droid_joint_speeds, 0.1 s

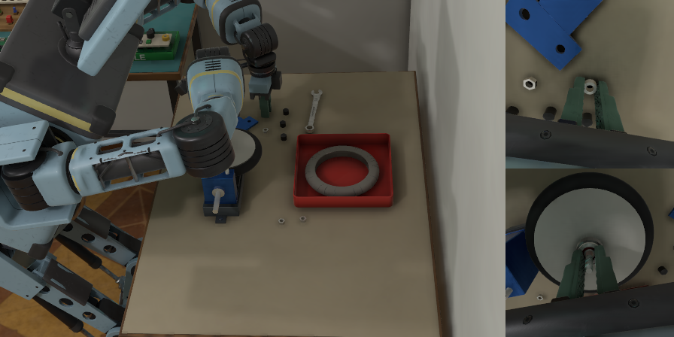R joints 132 1 -96 102 -80 82 -79, 376 79 108, -1 0 -100, 1 100 0, 14. L joints 111 64 -91 117 -99 83 -133, 448 307 14, 0 0 -100, 12 99 0, 14. Torso joints 342. Base. Camera 679 -1379 1322, -12 74 -66, 99 9 -9

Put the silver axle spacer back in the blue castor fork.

[0.07, 0.02, 0.09, 0.02, 0.08, 0.07, 0.01, 0.88, 0.01, 0.01, 0.00, 0.03, -0.01, 0.01, 0.02, 1.00, 0.000, 0.000, 0.000, 0.00]
